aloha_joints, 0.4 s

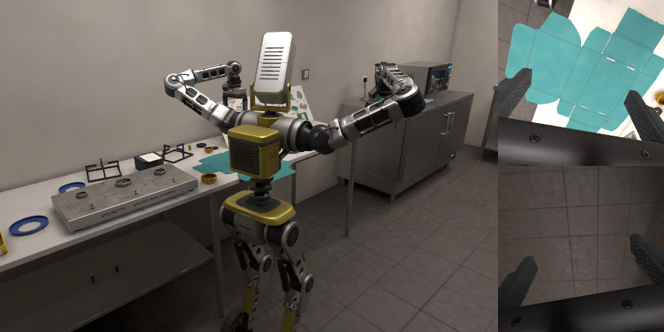R joints 149 57 -127 101 -59 100 -144, 388 -308 322, 0 0 -100, 0 100 0, 110. L joints 36 125 -3 129 136 -98 29, 218 340 323, 0 0 -100, 0 100 0, 110. Torso joints 433. Base. Camera -1010 -760 702, 71 59 -37, 63 -77 -3
[0.632, 2.190, -0.055, 2.245, 2.373, -1.711, 0.510, 1.00, 2.602, 0.990, -2.222, 1.757, -1.025, 1.740, -2.506, 1.00, 0.433, 0.000, 0.000, 0.000]

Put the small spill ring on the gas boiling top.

[0.627, 2.190, -0.051, 2.245, 2.373, -1.709, 0.511, 1.00, 2.605, 0.998, -2.222, 1.764, -1.028, 1.741, -2.505, 1.00, 0.433, 0.000, 0.000, -0.181]
